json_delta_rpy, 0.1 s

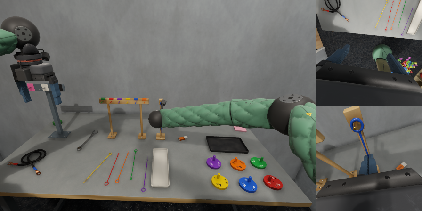R 1017 151 175, 90 5 -42, 5 -100 0, 2. L 600 504 431, 0 0 -100, 0 -100 0, 110. Camera 154 22 649, 90 15 -42, 17 -99 0

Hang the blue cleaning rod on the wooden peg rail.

{"right": {"position": {"x": -3.2, "y": -0.2, "z": 2.0}, "grip": 0.00}, "left": {"position": {"x": 0.3, "y": 0.0, "z": -0.2}}}
